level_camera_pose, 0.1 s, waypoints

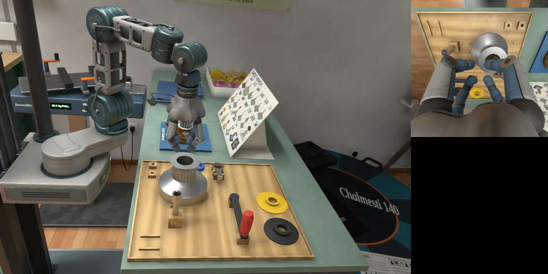R -16 483 787, 0 100 1, 64 -1 77, 34, tips 0 -27 158, 26 0 157, 0 26 157, -26 0 157. Base. Camera 1550, 5 50 87, 99 -10 0
R496621447500600501564499577034t500500500i500500500m500500500r500500500 B500500500

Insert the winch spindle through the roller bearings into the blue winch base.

R496631424500600500564500577034r499500500
